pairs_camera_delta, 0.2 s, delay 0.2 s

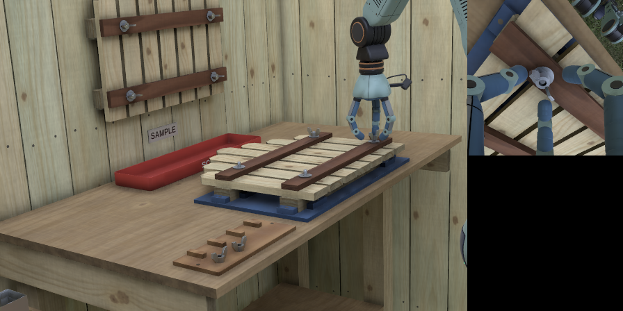R 345 -56 1717, 7 97 24, -36 25 -90, 44, tips 0 -30 146, 26 15 146, -26 15 146. Base. Camera 467, -6 -97 -24

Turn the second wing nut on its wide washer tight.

position x=+6 y=+5 z=-38 rotation rx=-0.4 ry=-0.2 rz=+0.7 grip=+2 thumb thumb_x=+0 thumb_y=-1 thumb_z=+0 index index_x=+2 index_y=+1 index_z=+0 middle middle_x=-1 middle_y=+0 middle_z=+0
